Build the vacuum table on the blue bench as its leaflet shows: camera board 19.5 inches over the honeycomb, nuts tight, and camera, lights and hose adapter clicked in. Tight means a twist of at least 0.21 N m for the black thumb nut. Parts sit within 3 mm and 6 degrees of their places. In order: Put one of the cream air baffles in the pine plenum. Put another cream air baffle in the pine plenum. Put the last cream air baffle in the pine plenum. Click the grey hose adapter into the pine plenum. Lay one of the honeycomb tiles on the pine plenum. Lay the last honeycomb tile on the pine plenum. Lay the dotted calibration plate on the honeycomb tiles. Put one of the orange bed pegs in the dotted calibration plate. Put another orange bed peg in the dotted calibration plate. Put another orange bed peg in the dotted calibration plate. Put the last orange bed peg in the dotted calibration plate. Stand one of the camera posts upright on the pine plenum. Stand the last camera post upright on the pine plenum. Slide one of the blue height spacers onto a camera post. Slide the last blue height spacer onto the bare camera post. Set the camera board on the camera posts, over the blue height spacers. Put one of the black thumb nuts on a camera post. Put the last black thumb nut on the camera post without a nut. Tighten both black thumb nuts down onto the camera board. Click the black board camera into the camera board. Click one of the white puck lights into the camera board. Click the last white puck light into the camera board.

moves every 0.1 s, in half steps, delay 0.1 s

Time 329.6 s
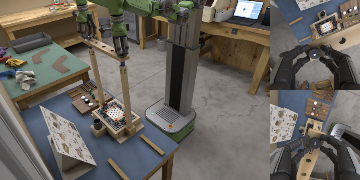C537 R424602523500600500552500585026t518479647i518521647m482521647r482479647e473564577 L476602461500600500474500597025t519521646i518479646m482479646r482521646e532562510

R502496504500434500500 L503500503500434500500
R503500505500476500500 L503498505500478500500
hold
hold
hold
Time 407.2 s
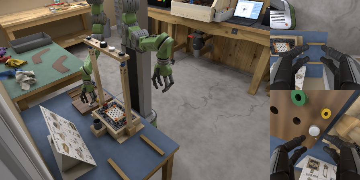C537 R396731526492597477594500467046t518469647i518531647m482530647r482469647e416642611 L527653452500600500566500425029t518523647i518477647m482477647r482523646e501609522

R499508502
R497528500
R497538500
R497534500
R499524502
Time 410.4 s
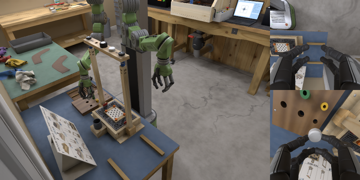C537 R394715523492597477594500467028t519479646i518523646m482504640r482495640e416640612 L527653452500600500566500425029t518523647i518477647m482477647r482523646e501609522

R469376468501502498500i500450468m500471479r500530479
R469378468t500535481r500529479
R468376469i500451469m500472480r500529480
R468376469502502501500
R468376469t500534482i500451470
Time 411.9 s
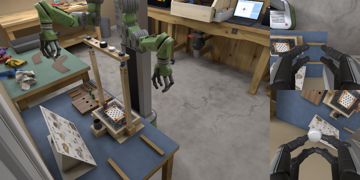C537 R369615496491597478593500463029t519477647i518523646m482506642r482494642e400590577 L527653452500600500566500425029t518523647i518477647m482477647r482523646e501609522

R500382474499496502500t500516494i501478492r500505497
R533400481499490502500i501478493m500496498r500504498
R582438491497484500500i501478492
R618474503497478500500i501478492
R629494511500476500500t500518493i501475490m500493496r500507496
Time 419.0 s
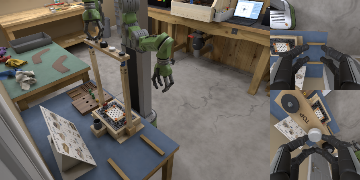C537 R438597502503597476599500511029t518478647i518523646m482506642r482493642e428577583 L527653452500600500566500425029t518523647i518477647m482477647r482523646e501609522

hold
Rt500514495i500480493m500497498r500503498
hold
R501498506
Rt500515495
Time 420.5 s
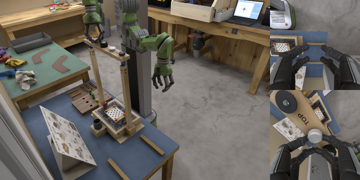C537 R438601502503597475599500511027t518479646i518522645m482505641r482495641e428580583 L527653453500600500566500425029t518523647i518477647m482477647r482523646e501609522

R499524502i500456476m500475483
Rt501531484r500525483
hold
R499520502
R497514503t501532483i500455474m500474482r500526481
R497506503
R497500503
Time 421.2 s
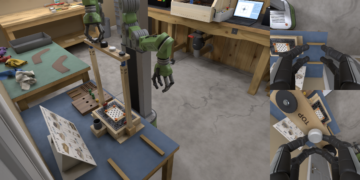C537 R438601502503597476599500511027t518480645i518523645m482505641r482495641e428580583 L527653452500600500566500425029t518523647i518477647m482477647r482523646e501609522

R498496506i500454473m500473481r500527481
hold
Rt500531484i500455474m500474483r500526483
Rt500526489i500462482m500481489r500518489
Rt500528487i500459479m500478487r500521487
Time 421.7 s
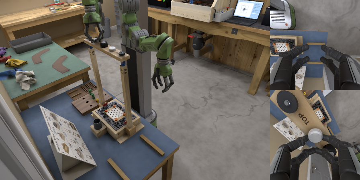C537 R438601502503597476599500511027t519480645i518523645m482505641r482495641e428579583 L527653452500600500566500425029t518523647i518477647m482477647r482523646e501609522

Rt500531484i500455475m500475483r500525483
R499496504t500532483i500454473m500474482r500526482
R499490504i500455474m500474483
R499484504t500530485i500456476m500476484r500524484
R501482506i501457477m500477485r500523485
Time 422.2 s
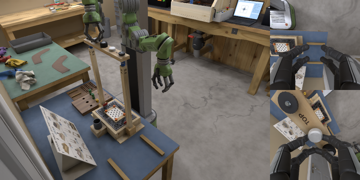C537 R437600502503597476599500511027t519480646i518523646m482505641r482495641e428579583 L527653452500600500566500425029t518523647i518477647m482477647r482523646e501609522

R501484506t500531484i501456475m500475483r500525483
Rt500527487i501461480m500480488r500520488
Rt500521492i501469487m500488494r500512494
Rt500515495i501477492m500496498r500504498
Ri501477492
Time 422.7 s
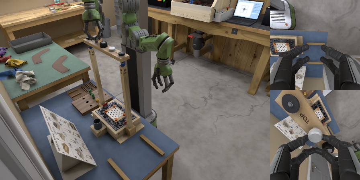C537 R437597502503597476599500511028t519479646i518523646m482505641r482494641e428577583 L527653452500600500566500425029t518523647i518477647m482477647r482523646e501609522

R500504503i501477492
R500512503t499517494i501476491m500493497r500507497
R501520506t499520492i501471488m500489494r500511494
R499524504t500524490i501467486m500485492r500515492
R497526503t501526488i501463482m500482489r500519489
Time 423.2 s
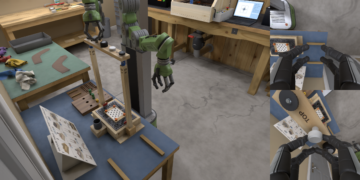C537 R438599502503597476599500511026t518480646i518522646m482505641r482494641e428578583 L527653452500600500566500425029t518523647i518477647m482477647r482523646e501609522

R497520503t501520491i500470485m500479489r500521488
R499514502t500490506i500513507m500512506r500489506
R502514501
R503514503t500490505r500489505
R500500503500500500500t500489505i500512505
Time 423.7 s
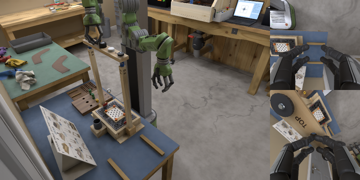C537 R437603501503597475599500511000t518492643i518506642m482513646r482487646e428581583 L527652452500600500566500424029t518523647i518477647m482477647r482523646e501609522

Rt500487505i500515506
Rt500487505i500515506r500499500
R499506502t500487504i500516505
Rt500487504i500516505
Ri500516505
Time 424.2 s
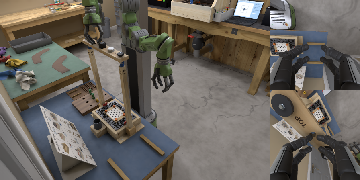C537 R438602501503597475599500511011t518486646i518513645m482517647r482483647e428580583 L527653452500600500566500425029t518523647i518477647m482477647r482523646e501609522

Rt500488503i500515505
Ri500514504
Rt500489503i500514504
hold
Rt500494502
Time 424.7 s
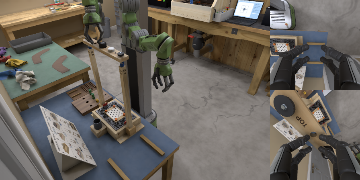C537 R437601502503597475599500511023t518479647i518518647m482517647r482483647e428580583 L527652452500600500566500425029t518523647i518477647m482477647r482523646e501609522

Rt500495501
Rt500496501i500510503
Rt500497501i500509503
Rt500498501
Rt500499501
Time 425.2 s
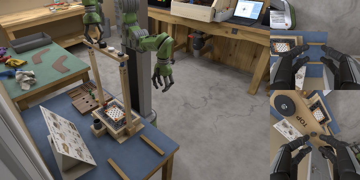C537 R437601502503597476599500511025t518479648i518519647m482517647r482483647e428580583 L527652452500600500566500425029t518523647i518477647m482477647r482523646e501609522

Rt500500501i500508503
Rt501501500
Ri500507503
Rt501501500i500506503
Rt500502500
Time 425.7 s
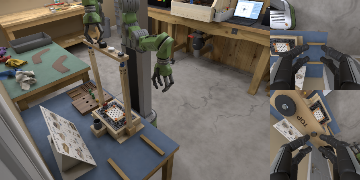C537 R437601502503597476599500511024t519480648i518520647m482517647r482483647e428580583 L527652452500600500566500425029t518523647i518477647m482477647r482523646e501609522

Rt500502499i500505502
Rt500503499
Rt500503499i500504502
hold
Rt500502499i500504502
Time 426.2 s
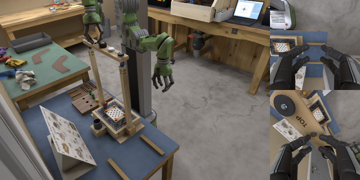C537 R437601502503597476599500511020t519482647i518518647m482517647r482483647e428580583 L527653452500600500566500425029t518523647i518477647m482477647r482523646e501609522

hold
hold
hold
Rt500499501
Ri500505503
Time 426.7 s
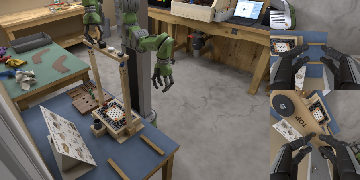C537 R438601502503597476599499511018t519484646i518517646m482517647r482483647e428580583 L527652452500600500566500425029t518523647i518477647m482477647r482523646e501609522

hold
hold
hold
hold
Rt499498500i500505503
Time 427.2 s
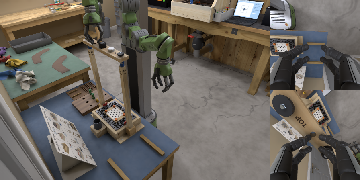C537 R438601502503597476599499511018t519484647i518517646m482517647r482483647e428580583 L527652452500600500566500425029t518523647i518477647m482477647r482523646e501609522

hold
hold
Ri500505503
Rt501501500
hold
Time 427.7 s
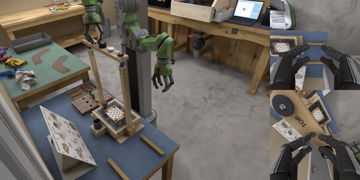C537 R438601502503597476599499511019t518482647i518517647m482517647r482483647e428580583 L527652452500600500566500425029t518523647i518477647m482477647r482523646e501609522

hold
hold
hold
hold
hold
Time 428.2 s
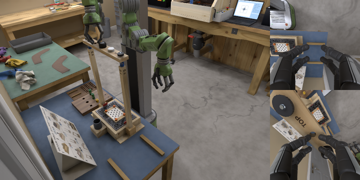C537 R438601502503597476599499511018t519483647i518517647m482517647r482483647e428580583 L527652452500600500566500425029t518523647i518477647m482477647r482523646e501609522

R499494502t500496500i500510502m500505500r500496500
R499478502t500490500i500517502m500510500r500490500
R499468502t500485500i500520500m500515500r500485500e502484491
R500470503t500488500i500510498m500513500r500487500e503488490
R501482506i500503498
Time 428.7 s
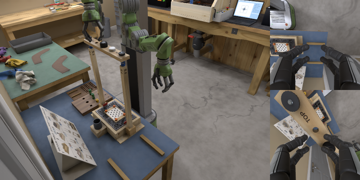C537 R437597501503597476599500511046t519472647i518534649m482527647r482473647e428577582 L527653452500600500566500424029t518523647i518477647m482477647r482523646e501609522

R502492507
hold
Ri500499500
hold
hold
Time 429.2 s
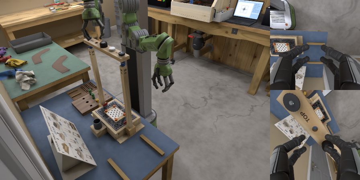C537 R438595501503597476599500511050t519467647i518534647m482533647r482467647e428576582 L527652452500600500566500425029t518523647i518477647m482477647r482523646e501609522

R500498503
hold
hold
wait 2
B494500500
B483500500
